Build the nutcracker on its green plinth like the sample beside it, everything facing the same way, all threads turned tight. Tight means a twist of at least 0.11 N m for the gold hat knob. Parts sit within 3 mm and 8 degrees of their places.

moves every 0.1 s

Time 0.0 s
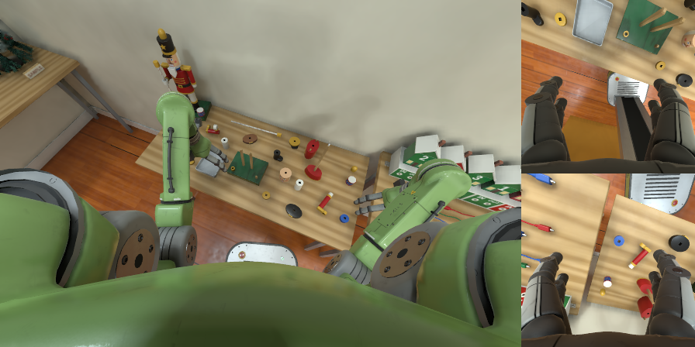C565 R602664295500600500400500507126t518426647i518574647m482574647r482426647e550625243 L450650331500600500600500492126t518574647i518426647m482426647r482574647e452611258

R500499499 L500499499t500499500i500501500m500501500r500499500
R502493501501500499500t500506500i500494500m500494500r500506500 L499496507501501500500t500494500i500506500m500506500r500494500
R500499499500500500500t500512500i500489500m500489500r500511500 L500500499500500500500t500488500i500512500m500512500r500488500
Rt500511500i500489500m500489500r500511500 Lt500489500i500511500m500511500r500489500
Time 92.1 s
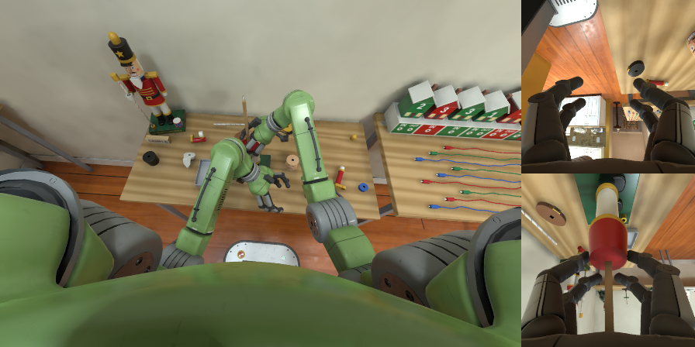C565 R486650351438579505493501400047t518469647i518532647m482516643r482484644e543620276 L516659304559579481531500595072t519544646i518456647m482457647r482544647e451630247

R500503499t500509498i499487497m500504501r500496501
R500501499t500507498i499490498m500507502r500493502
Rt500505499i499492499m500508502r500492502
Ri499492499m500506502
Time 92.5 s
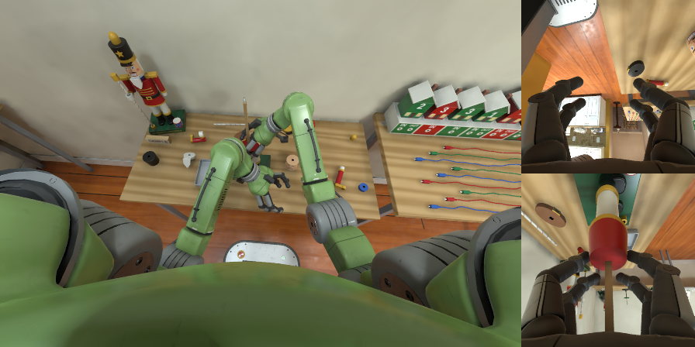C565 R486651351438579505493501400048t518469647i518533647m482521645r482479645e543620275 L516659304559579481531500595072t519544646i518456647m482457647r482544647e451630247

Rt500507498i499489498m500501500r500499500
Rt500510498i499484497m500495499r500505499
Rt500512498i499482496m500492498r500508498
R501499499t500512497i499481495m500493498r500507498
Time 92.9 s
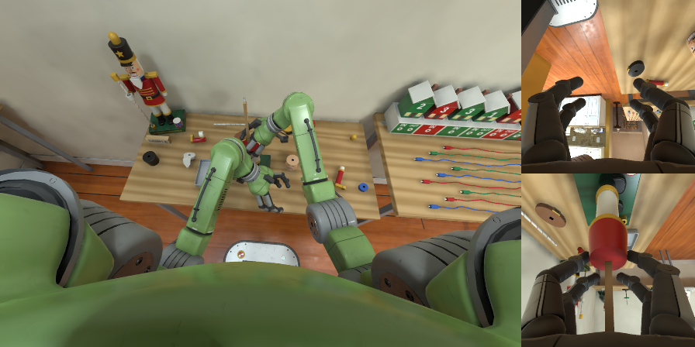C565 R486651351438579505493501400047t518469647i518532647m482519644r482481644e543620275 L516659304559579481531500595072t519544646i518456647m482457647r482544647e451630247

Rt500511497i499483496m500497499r500503499
Rt500509498i499487497m500503501r500497501
Rt500507499i499490498m500506502r500494502
Rt500506499i499492499m500507502r500492502
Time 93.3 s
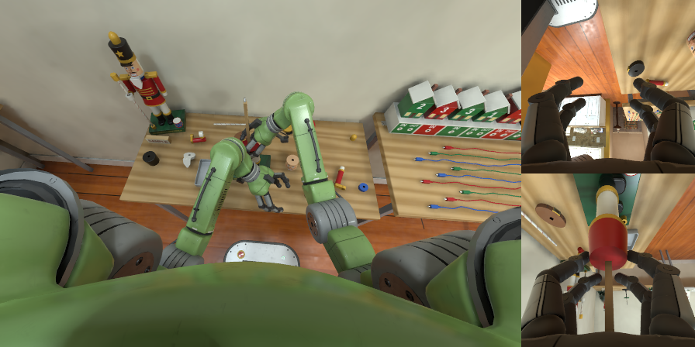C565 R486651351438579505493501400047t518469647i518533647m482519645r482481644e543620275 L516659304559579481531500595072t519544646i518456647m482457647r482544647e451630247

Rt500504499i499494499m500504501r500496501
Rt500502500i500498500m500499500r500502500
Rt500500499i500501500m500496499r500504499
Rt500499500m500497499r500503499
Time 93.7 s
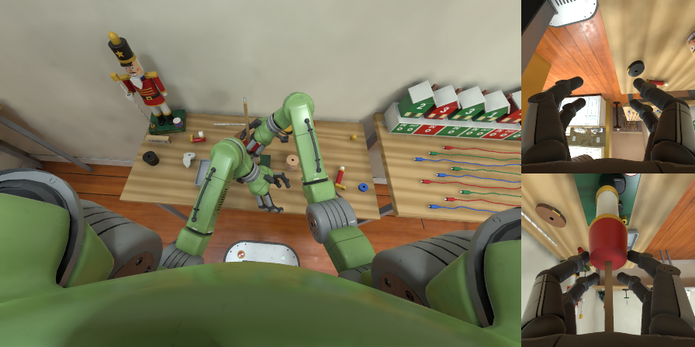C565 R486651351438579505493501400050t518468647i518534647m482521645r482479645e543620275 L516659304559579481531500595072t519544646i518456647m482457647r482544647e451630247

Rt500498500i500501500m500500499r500500499
R500499499t500498500i500502500m500502500r500498500
Rt500495500i500505500m500508501r500492501
Rt500493500i500507500m500516502r500484502
R502499498t500496500i500504500m500516502r500485502
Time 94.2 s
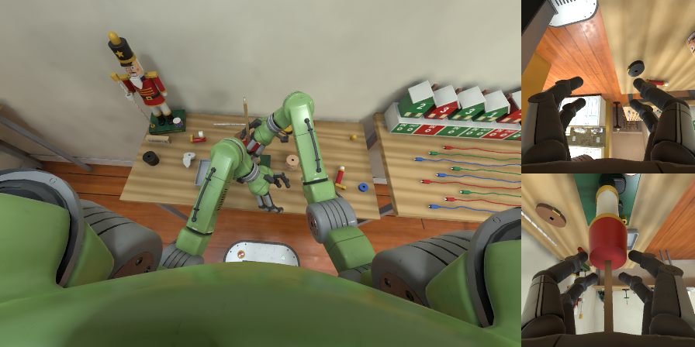C565 R486650351438579505493501400060t518462647i518538647m482527646r482473646e543620275 L516659304559579481531500595072t519544646i518456647m482457647r482544647e451630247

R512495498t500499500i500500499r500489501
R525491497500501500500i500499499m500506500r500494500
R541490497497507498500t500496500i500504500m500507500r500493500
R553493497494515495500r500494500
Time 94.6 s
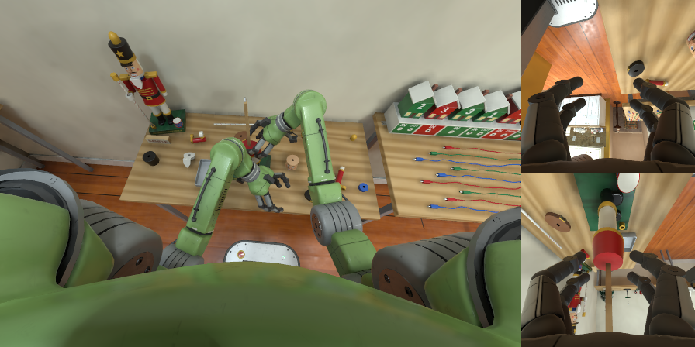C565 R496648350439579506489499401063t518460647i518540647m482539647r482461646e546620273 L516659304559579481531500595072t519544646i518456647m482457647r482544647e451630247

R560499499492521492500
R564505500492525491500i500501500m500502500 L502501499
R565510501492528491500 L509505504
R565512501492531491500 L519511509
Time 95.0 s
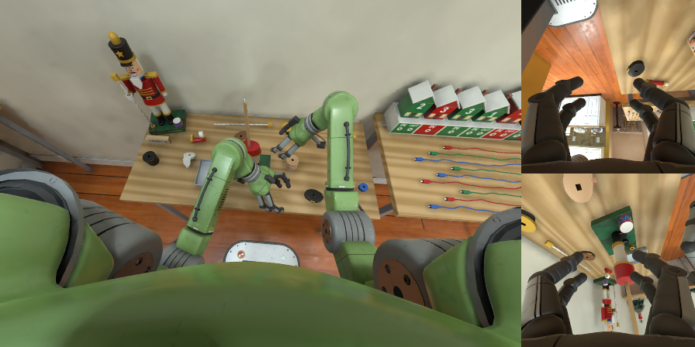C565 R522649351452586516456492411070t518457647i518543647m482543647r482457646e551619268 L517660305559579481531500595072t519544646i518456647m482457647r482544647e451631248

R564512502493532491500 L531517515
R562512502495532492500 L539523519
R563513502496533493500 L546527523
R563512502498534494500 L548529523501499500500
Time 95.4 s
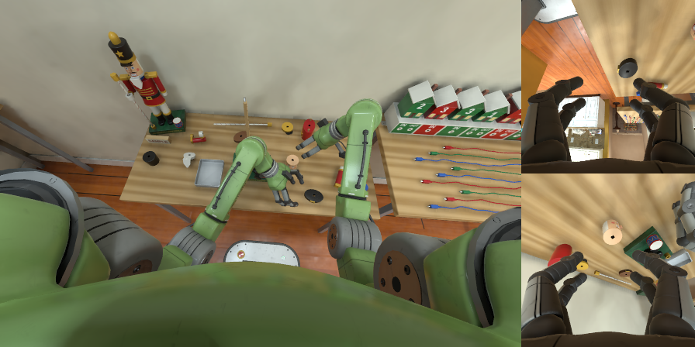C565 R549655353471592526420492440070t518457647i518543647m482543647r482457646e554620264 L533670312558579480532501595072t519544646i518456647m482457647r482544647e457634260

R563513501500533494500 L546529519
R563513501501532495500 L541529514
R561512501502530496500 L530525507
R556510501503526497500 L520519501
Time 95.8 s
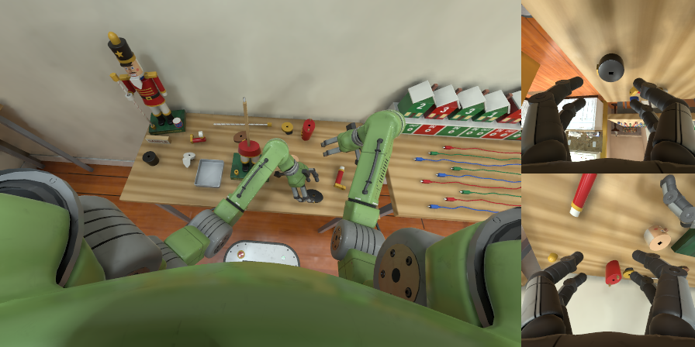C565 R572659354488593534403497477070t518457647i518543647m482543647r482457646e557622261 L548681319558579480531501595072t519544646i518456647m482457647r482544647e466634270

R543508501503519497500 L509510498
R531506501502513498500 L502503498
R516503500501507498500
R505500499501503499500
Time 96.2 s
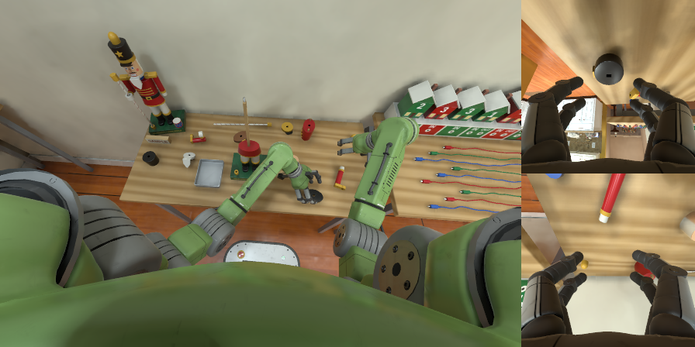C565 R590663354500592538400499501070t518457647i518543647m482543647r482457646e559624262 L552685319558579481531500595072t519544646i518456647m482457647r482544647e467634270

hold
hold
R499500500
hold
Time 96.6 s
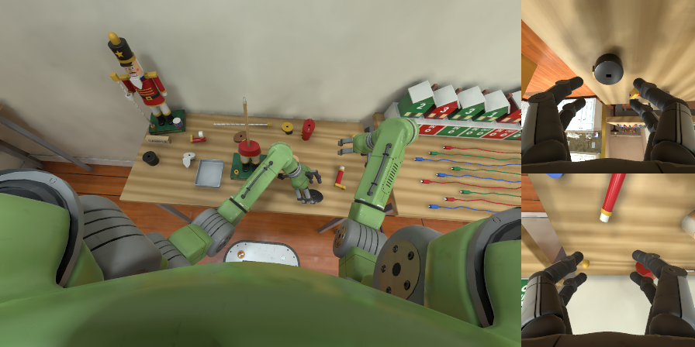C565 R590663354501592539400500502070t518457647i518543647m482543647r482457646e559624262 L552684319558579481531500595072t519544646i518456647m482457647r482544647e467634270

L502503499
L506509497
L509514496
L511517495
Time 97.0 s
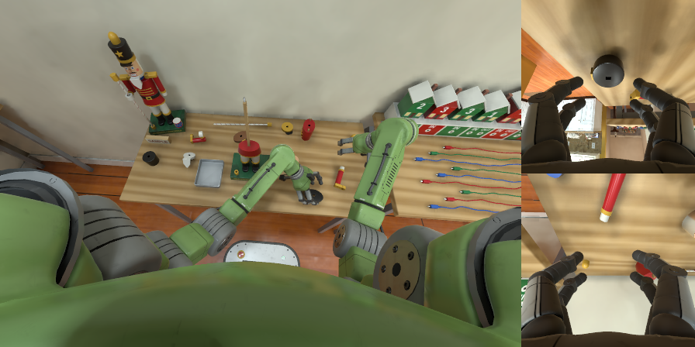C565 R590663355501592539400500502070t518457647i518543647m482543647r482457646e559624262 L554688318558579481531500595072t519544646i518456647m482457647r482544647e468635270

L511516495500501500500t500494501i500505500m500505500r500495500
L509513495t500489501i500511500m500511500r500489500
L506507497t500488500i500512500m500512500r500488500
Lt500498499i500503499m500502499r500497499
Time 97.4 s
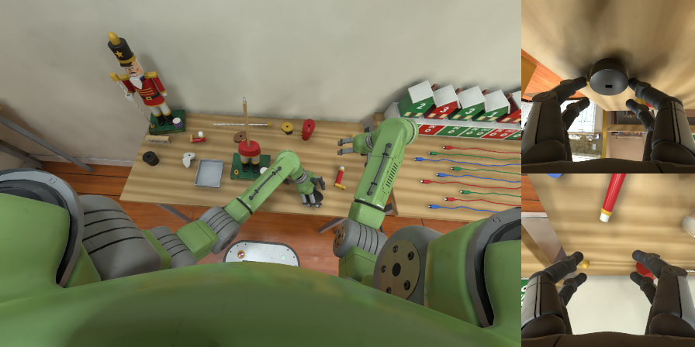C565 R590663355501592539400500502070t518457647i518543647m482543647r482457646e558624262 L558693317558579480532500595055t519535647i518464647m482465647r482535647e471635272

L499502498t500495499i500508499m500507499r500493499
Lt500491498i500513498m500510498r500490498
Lt500489498i500514498m500513498r500488498
Lt500488498i500516498m500511498r500489498
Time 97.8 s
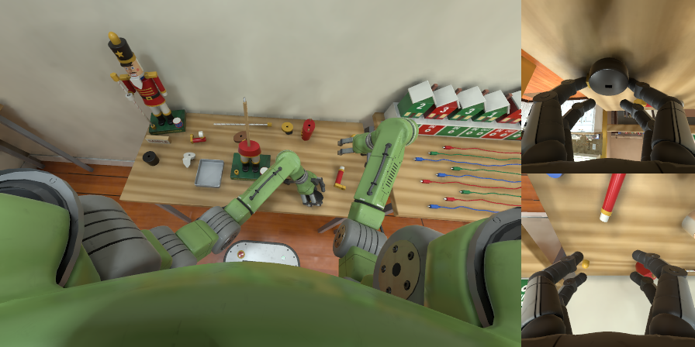C565 R590663355501592539400500502070t518457647i518543647m482543647r482457646e559624262 L559693316558579480532500595053t518533646i518465646m482475645r482525645e471635272

Lt500488498i500517497m500507498
hold
L498495500t500490498m500501500r500499500
L498483501t500491498i500515498m500498501r500502500
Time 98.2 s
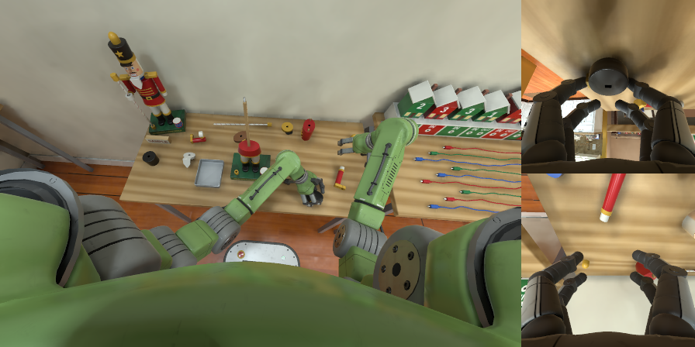C565 R590663355501592539400500502070t518457647i518543647m482543647r482457646e559624262 L558693316558579480532501595052t518532646i518465646m482481644r482519644e471635272

L497466504500499500500t500492499i500513499m500496502r500504501
L493454508500498500500t500493499i500512499m500496501r500504501
L490445513500497500500i500511499m500496501r500504501
L487442517500497500500i500511498
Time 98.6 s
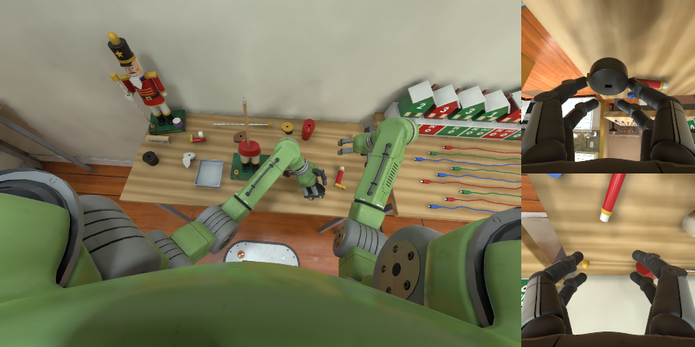C565 R590663355501592539400500502070t518457647i518543647m482543647r482457646e558624262 L556676320559579482529500596052t518533647i518465647m482477645r482523645e470632272

L486440520500497500500t500492499i500512498m500500499r500501500
L486440522500497500500t500491498i500514497m500502499r500498499
L485439522500496500500t500490498i500515497m500503499r500496499
L485439522500496501500i500516497m500503500
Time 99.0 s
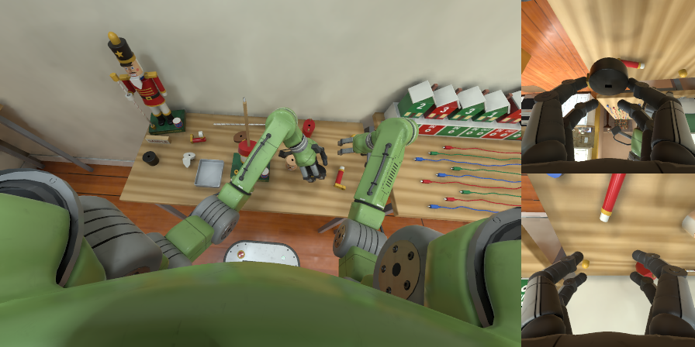C565 R590663355501592539400500502070t518457647i518543647m482543647r482457646e559624262 L551651329560579486524500597052t518533647i518465647m482478644r482522644e471625277

L485439521500496501500i500515497
L485439521500496500500i500514497m500501500r500499500e506474524
L485440521500496500500t500491498i500513497m500499500r500502500
L485440521500496500500t500492499i500512498m500497501r500503501
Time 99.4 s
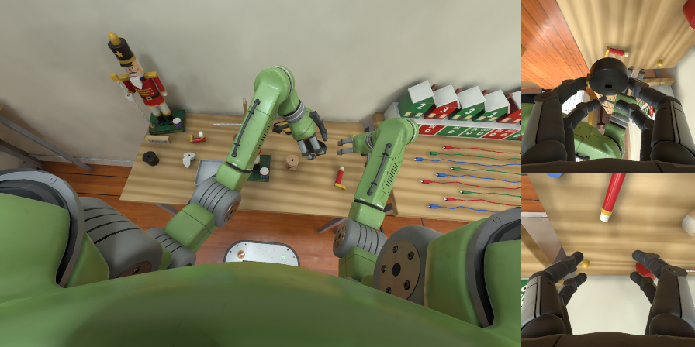C565 R590663354501592539400500502070t518457647i518543647m482543647r482457646e559624262 L545627338560579490517500598052t518533647i518465647m482480644r482521644e473615286

L485440520500496500500t500493499i500511498m500496501r500504501
L485440520500496500500
L486441520500497500500t500492498m500499500r500501500
L485440521500497500500t500491498i500513498m500501499r500499499
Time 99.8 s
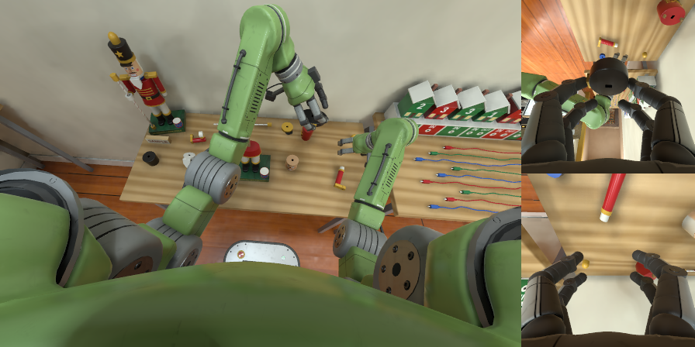C565 R590663354501592539400500502070t518457647i518543647m482543647r482457646e559624262 L539602347561579493512500599052t518533647i518465647m482476645r482524645e474597295

L485442520500496500500t500490498i500514497m500503499r500497499
L487445518500496499500t500489498i500516497m500504499r500496499
L489454514
L491465510500498500500
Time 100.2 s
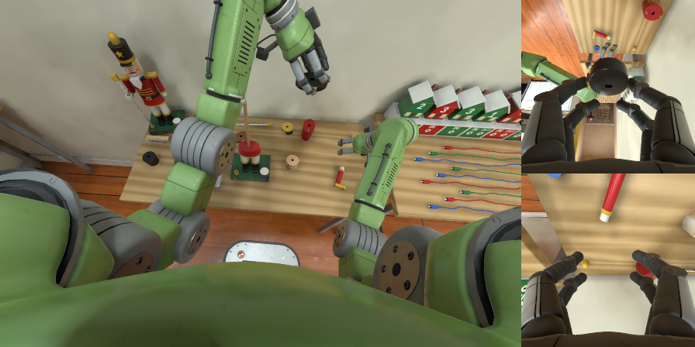C565 R590663354501592539400500502070t518457647i518543647m482543647r482457646e559624261 L534580355561579495508500600052t518533647i518465647m482480644r482521644e473578302

Re500501501 L494478506t500490498i500514497m500499500r500501500e497475502
L497490502t500491499i500513498m500498501r500502501e498487500
Lt500492499i500512498m500497501r500503501e499498500
Lm500497501r500503501
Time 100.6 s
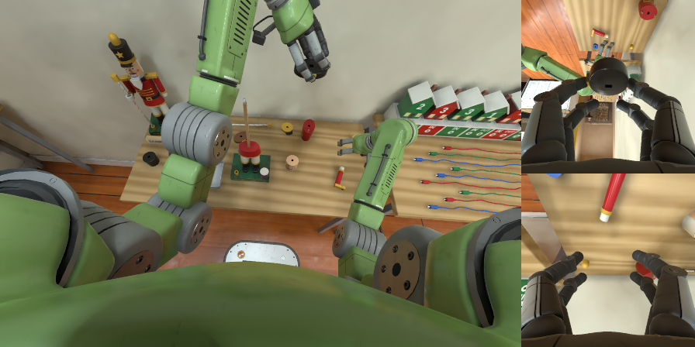C565 R590664354501592539400500502070t518457647i518543647m482543647r482457646e559625261 L532574357561579496506501600052t518533647i518465647m482478645r482522645e472572303

Lt500493498i500511498m500497500
Li500510498r500502500
Li500511498m500499500r500501500 B500501500
Lt500490498i500514497m500503499r500497499 B498508500
L498499499t500488498i499517497m500506499r500495499 B495521500
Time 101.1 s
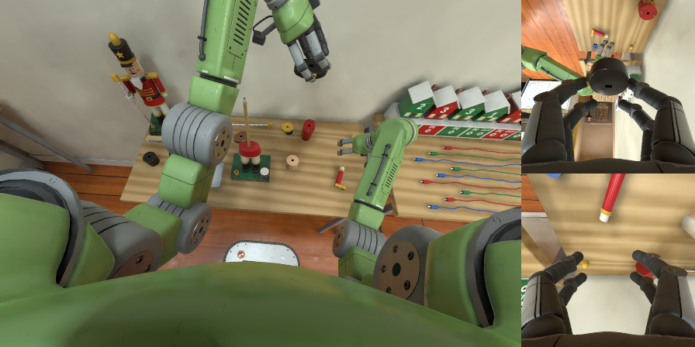C565 R589664354500592539400499502070t518457647i518543647m482543647r482457646e558625261 L532575357561579496506500600052t518533647i518465647m482476645r482524645e471572302

Lr500494499 B491536500
R494496498 Lr500497499 B488549500
Lt500490498i499515497m500499500r500499500 B486556500
Lt500492499i499513498m500496501r500504501 B486558500
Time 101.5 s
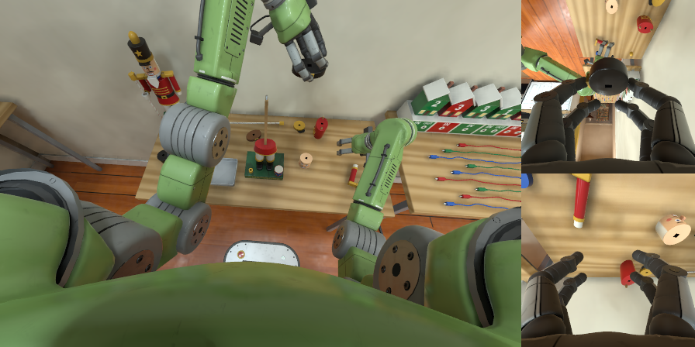C565 R589663354501592539400500502070t518457647i518543647m482543647r482457646e557625261 L531574357561579496506500600052t518533647i518465647m482481644r482519644e470572302

Lt500493499i499510499m500494501r500506502 B487554500
Lt500494499i499509499m500494501r500507501 B489545500
Li499509499r500504501 B492533500
Lt500492499i499513498m500501500r500499500 B496518500
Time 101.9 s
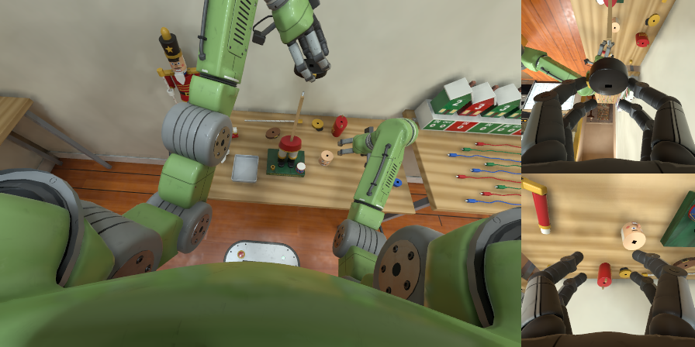C565 R591663355501592539400500502070t518457647i518543647m482543647r482457646e561625262 L533574357561579496506500600053t518533647i518465647m482475645r482525645e474572303

Lt500489498i499516497m500506499r500494499
Lt500488497i499518496m500507498r500493498
Li499517497m500505499
Lt500491498i499514497m500499500r500501500
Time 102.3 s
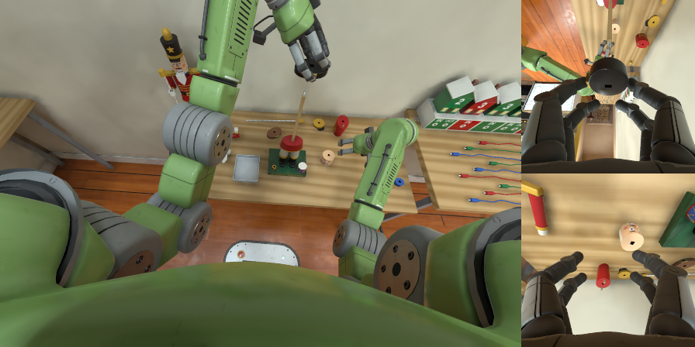C565 R590664354500592539400500502070t518457647i518543647m482543647r482457646e558625261 L532575357561579496507501600052t518532647i518465647m482481644r482519644e471572303

Lt500493499i499512498m500496501r500505501
Lt500494499i499510498m500494501r500506501
Lm500495501r500505501
Lt500492498i499511498m500499500r500501500
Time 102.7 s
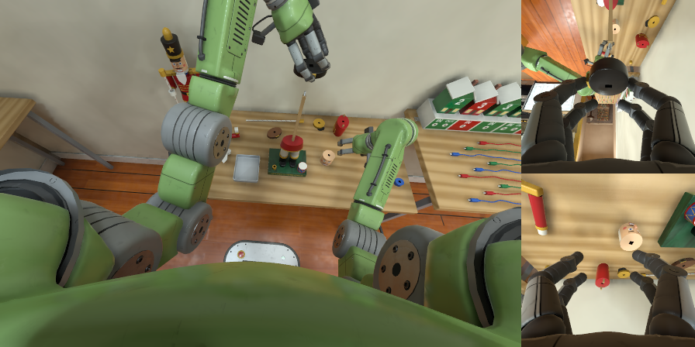C565 R590663354501592539400500502070t518457647i518543647m482543647r482457646e559625261 L532574357561579496506500600052t518533647i518465647m482476645r482524645e473572303

Lt500489498i499516497m500504499r500496499
Lt500488498i499517497m500506499r500494499
L499500498i499518497r500494499
L498506498t500489498i499517497r500497500
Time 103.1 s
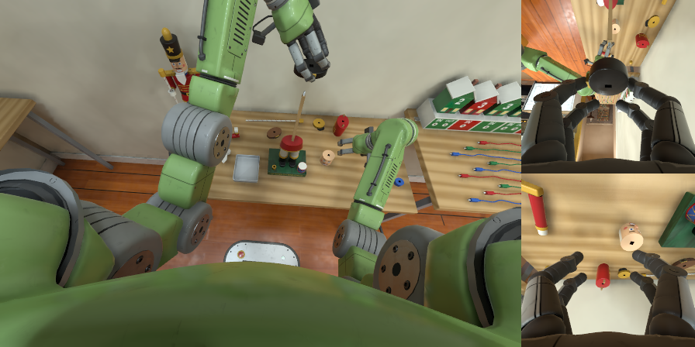C565 R590664354501592539400500502070t518457647i518543647m482543647r482457646e558625261 L532575357561579496506500600052t518532647i518465647m482480644r482520644e472572302

L499513498t500491498i499514497m500499500r500502500e498509496
L500520498500501499500t500493498i499511498m500495501r500505501e498514495
L500523498t500494499i499509499m500493502r500507502
L499521499t500495499i499508499m500494501r500506501
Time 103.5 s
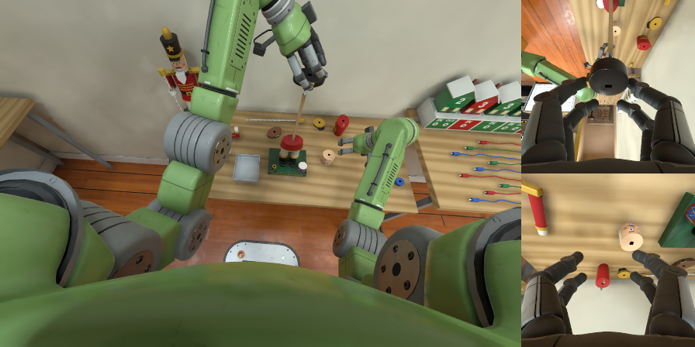C565 R590663354501592539400500502070t518457647i518543647m482543647r482457646e559624262 L533581357562579495507500600052t518533647i518465647m482477645r482523645e471577301

L499515499t500492499i499512498m500501500r500500499
L499508499t500489498i499516497m500505499r500495499
Li499517496m500507498r500493498
Lt500489497i499518496r500495499
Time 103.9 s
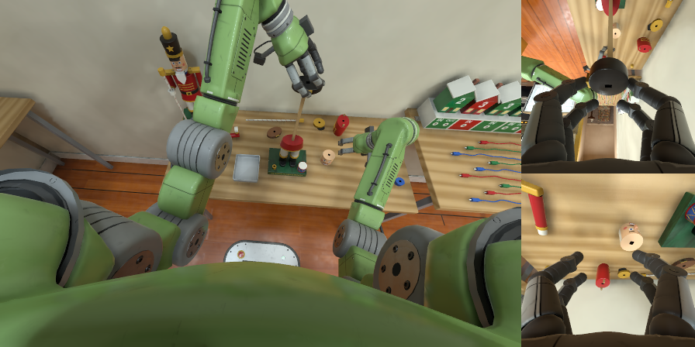C565 R590663354501592539400500502070t518457647i518543647m482543647r482457646e559624262 L533586357562579495507500600052t518533647i518465647m482479644r482521644e471580300

Lt500490498i499516497m500501500r500499500
Lt500491498i499513498m500498501r500502501
Lt500492498i499512498m500496501r500504501
Lt500493499i499511498m500496501r500504501
L498499499i499510499m500496501r500504501
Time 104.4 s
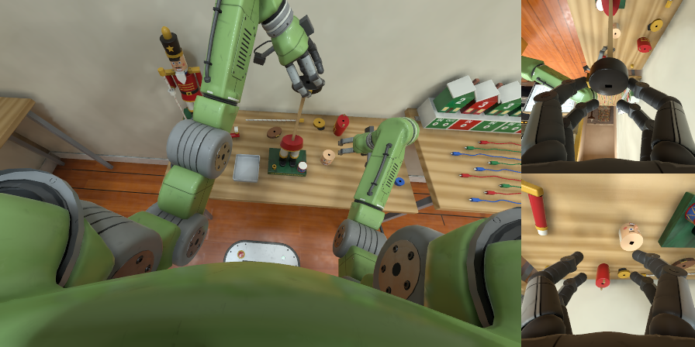C565 R590663354501592539400500502070t518457647i518543647m482543647r482457646e559624262 L533586357562579495507500600052t518533647i518465647m482478645r482522645e471580300

Lt500491499i499513498m500501500r500499500
Lt500489498i499515497m500503499r500497499
Li499516497m500504499r500496499
Lt500490498i499515497m500501499r500499499
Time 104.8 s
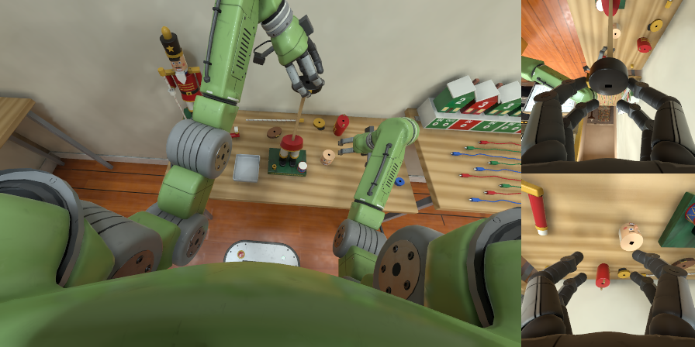C565 R590663354501592539400500502070t518457647i518543647m482543647r482457646e559624262 L532586357562579495507500600052t518533647i518465647m482479644r482521644e471580300

Re500493499 L499501499501500499500t500492498i499513498m500498500r500502500
L498504499i499511498m500497501r500503501
L498506499t500493499i499511498m500497501r500503501
L498507499t500492499i499513498m500500501r500500501
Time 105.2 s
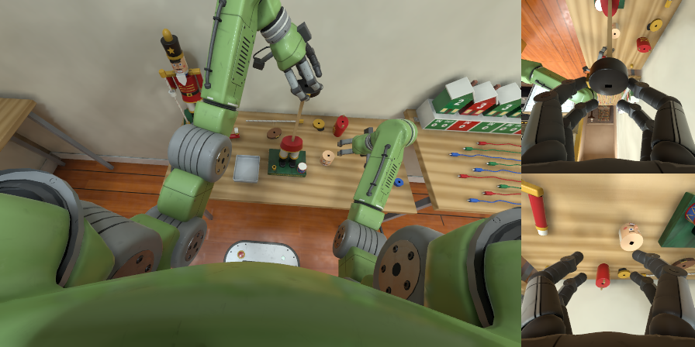C565 R590664354501592539400500502070t518457647i518543647m482543647r482457646e558624261 L532589357562578496507499600052t518533647i518465647m482477645r482523645e471583300

L499506499t500490498i499515497m500502499r500498499
L499507499i499515497r500497499
L499507499i499514497r500499499
L499505499t500491498i499513497m500499500
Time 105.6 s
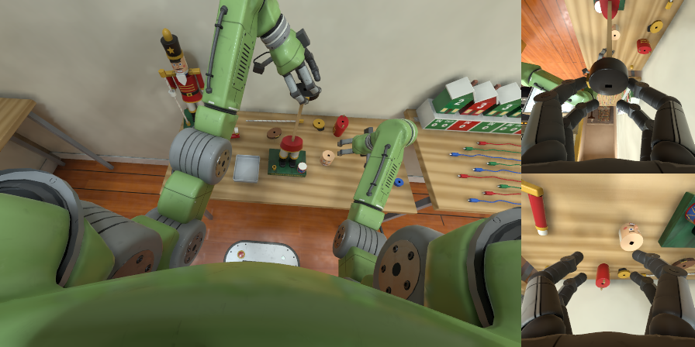C565 R590664354501592539400500502070t518457647i518543647m482543647r482457646e558624261 L532592357562578496507499600052t518533647i518465647m482479644r482521644e470586299

L499505499i499513498m500499501r500501501
L499505499i499513498
L499507499i499513498
L499508499i499513498
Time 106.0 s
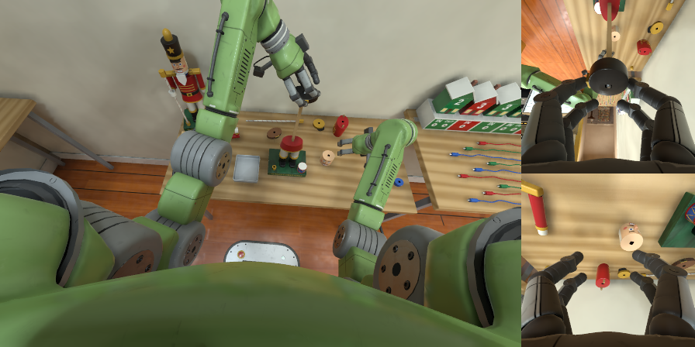C565 R590664354501592539400500502070t518457647i518543647m482543647r482457646e558624261 L532595357562578496507500600052t518533647i518465647m482478645r482522645e470587299

L499511499500499500500t500492499i499513498
L499515498500497500500i499513498m500499500
L499523498500497500500i499512498r500501500
L499529499i499512498
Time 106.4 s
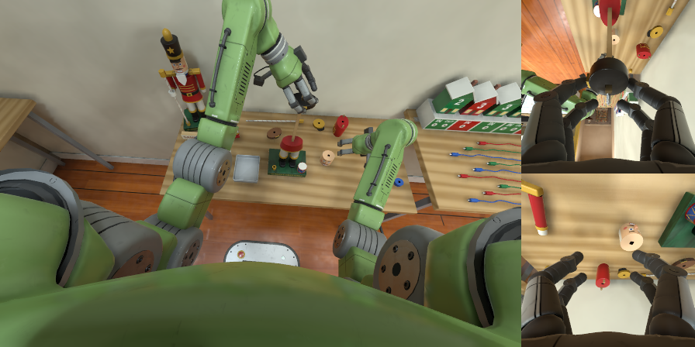C565 R590664354501592539400500502070t518457647i518543647m482543647r482457646e558624261 L532602357562578498504500600052t518533647i518465647m482477645r482523645e470593297

L499533499500499500500i499511498m500499500
L499535499t500493498i499511498r500501500
L499535499i499511498
L499536499t500492498i499512498
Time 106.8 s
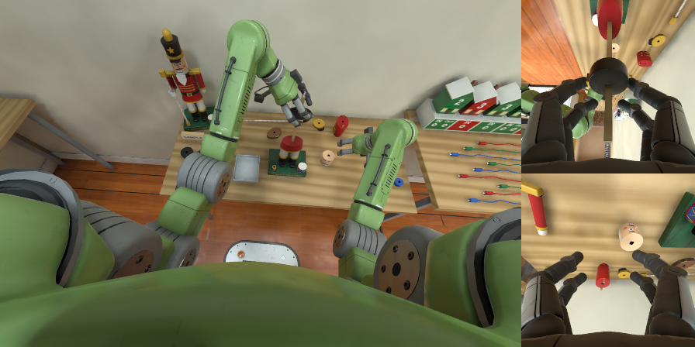C565 R590664354501592539400500502070t518457647i518543647m482543647r482457646e558624261 L532616357562578498504500600052t518533647i518465647m482476645r482524645e469602294

L499535499t500490498i499515497m500503499r500497499
L499535499t500489498i499517497m500505499r500495499
L499535499t500488498i499517497m500505499r500495499
L499535499i499517497
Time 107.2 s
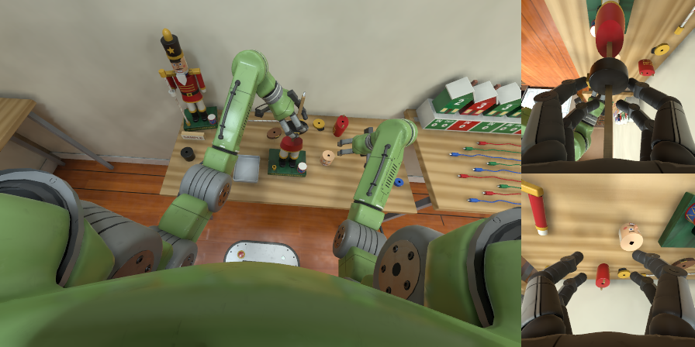C565 R590664354501592539400500502070t518457647i518543647m482543647r482457646e558624261 L532631357562578498504500600052t518533647i518465646m482480644r482520644e468610291

L498533499t500490498i499515497m500499500r500501500
L498530499t500492499i499512498m500496501r500504501
L499522499t500493499i498510498m500494501r500506501
L499515499t500494499i498509499m500494501r500506501
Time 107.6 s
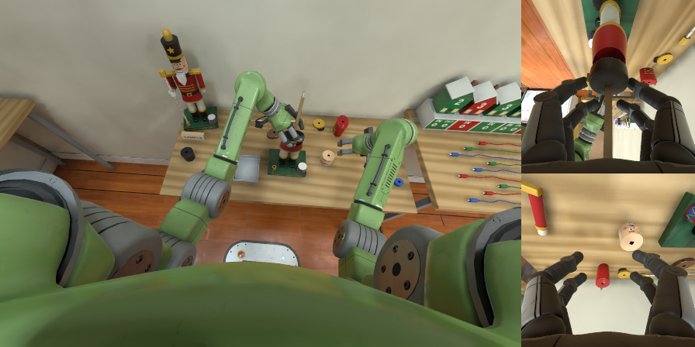C565 R590664354501592539400500502070t518457647i518543647m482543647r482457646e558624261 L532644357562578498504500600052t518533647i518465647m482478645r482522645e467616289

L499509499t500493499i498510499m500497501r500503501
L499506499t500490498i498514497m500502499r500498499
L499503499t500488498i498517497m500506499r500494499
Li498518496m500507498r500493498
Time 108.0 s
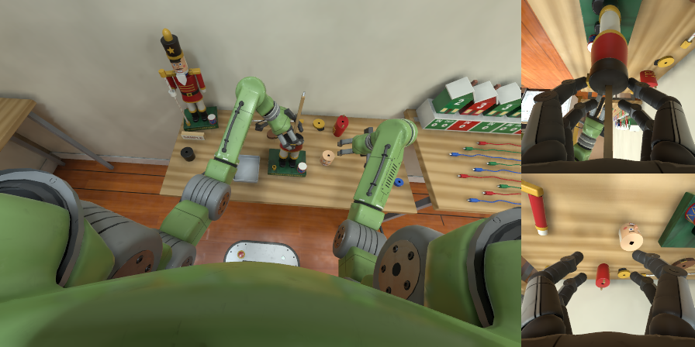C565 R590664354501592539400500502070t518457647i518543647m482543647r482457646e558624261 L532647357562578498504500600052t518533647i518465647m482477645r482523645e466617288

Li498517497m500504499r500496499
Lt500490498i498514497m500499500r500501500
Lt500492498i498512498m500495501r500505501
Lt500496500i499506500m500498501r500502501
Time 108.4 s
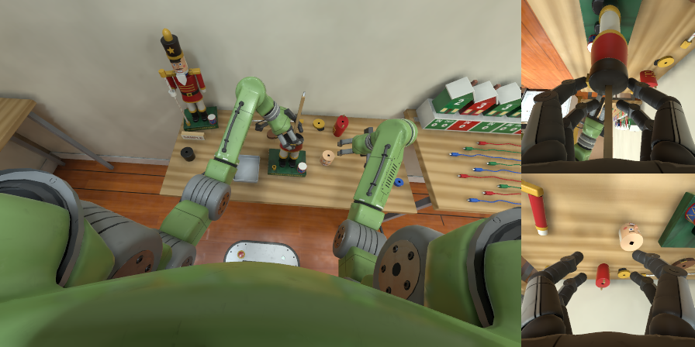C565 R590664354501592539400500502070t518457647i518543647m482543647r482457646e558624261 L532647357562578498504500600052t518533647i518465647m482478644r482522644e466617288

L499499499t500499500i500501500m500502500r500498500
Lt500501500i500499500m500502499r500498499
Lt500501499i500499499m500500499r500500499
Lt500502500i500498500m500498500r500502500
Lt500503500i500498500m500497500r500503500
Lt500507500i500492500m500485502r500515502
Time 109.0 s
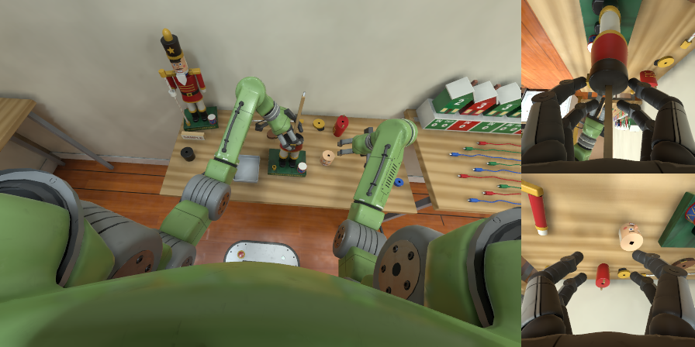C565 R590664354501592539400500502070t518457647i518543647m482543647r482457646e558624261 L532647357562578498504500600059t518537647i518462647m482478644r482523644e466617288

Li500494500m500483502r500517502
L495494499500499500500t500501500i500497500m500487502r500513502
L485487499500498500500t500504500i500495500m500488501r500512501
L472487497500491500500t500509500i500490500m500487501r500513501
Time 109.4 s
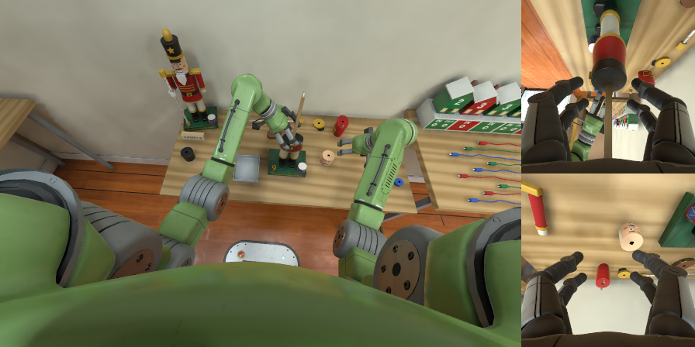C565 R590664354501592539400500502070t518457647i518543647m482543647r482457646e558624261 L528644357562578500501500600072t518543647i518455647m482460647r482541647e465617288

L459496493500481502500t500511500i500489500m500487500r500513500
L453506490499473503500i500494500m500491500
L455513490499469503500i500499500
L460517491499467503500
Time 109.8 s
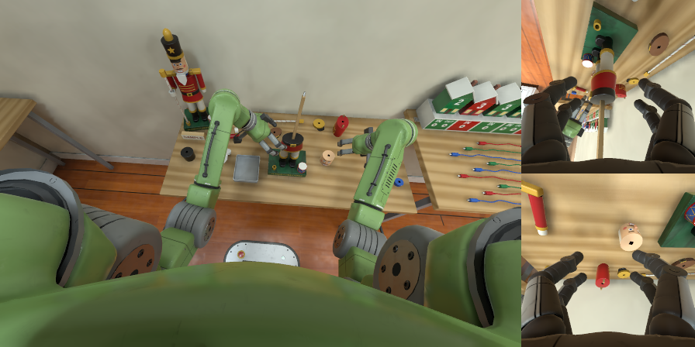C565 R590664354501592539400500502070t518457647i518543647m482543647r482457646e559624262 L510647354555581522462500593089t518552647i518447647m482449647r482551647e458622273

L464517492498466503500
L467515493498467503500
L470514494498467503500
L472512495497467503500
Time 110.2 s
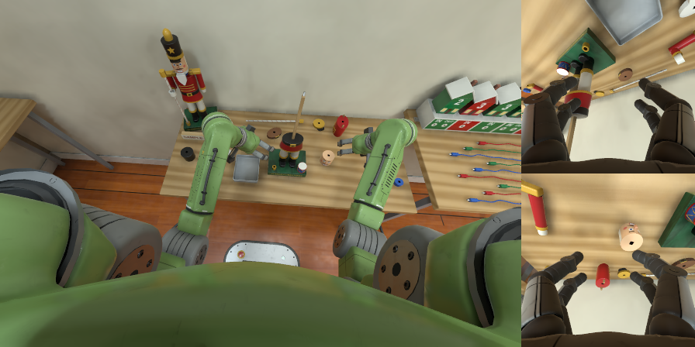C565 R590664355501592539400500502070t518457647i518543647m482543647r482457646e559624262 L496653352536583542423500564088t518552647i518448647m482449647r482551647e454626257

L473511496497467502500
L474510497497467502500
L475510497497467502500
L477508497497467501500
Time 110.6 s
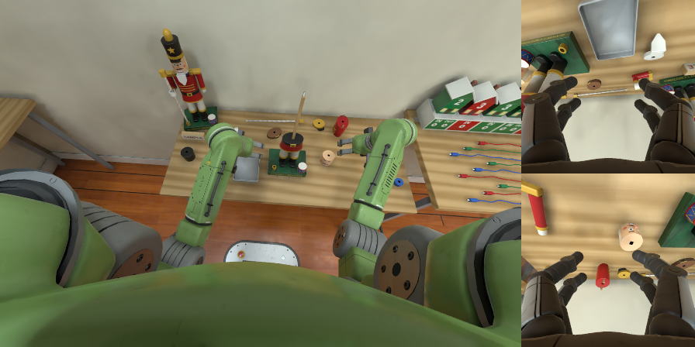C565 R590664355501592539400500502070t518457647i518543647m482543647r482457646e559624262 L485658352511586550402500522088t518552647i518448647m482449647r482551647e452626251

L477507498497467501500
L477507498497467500500
L478506499497467500500
L479507499496467499500
